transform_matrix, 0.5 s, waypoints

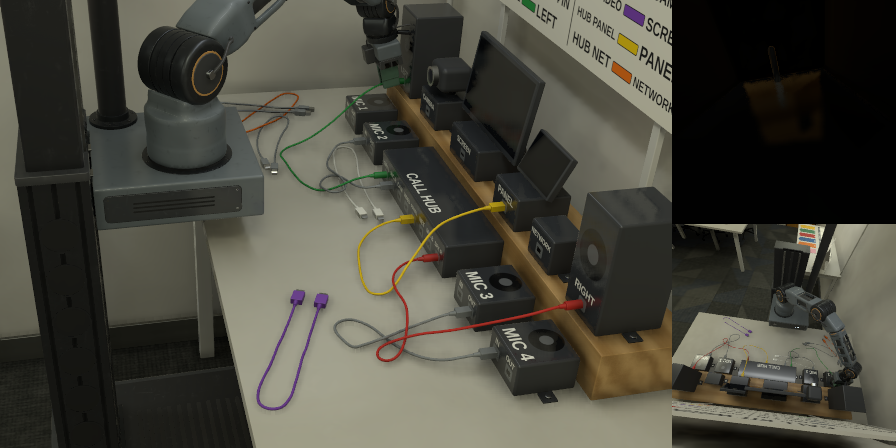R 562 384 115, 23 -1 -97, -1 -100 0, 13. Base. Camera -79 -1450 889, 24 82 -51, 97 -25 4
matrix: 0.973 -0.012 0.231 0.562 -0.010 -1.000 -0.007 0.384 0.231 0.005 -0.973 0.115; gripper: 0.013
base: 0.000 0.000 0.000

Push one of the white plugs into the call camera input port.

matrix: 0.970 -0.012 0.241 0.552 -0.009 -1.000 -0.013 0.384 0.242 0.010 -0.970 0.129; gripper: 0.024
base: 0.000 0.000 -0.001
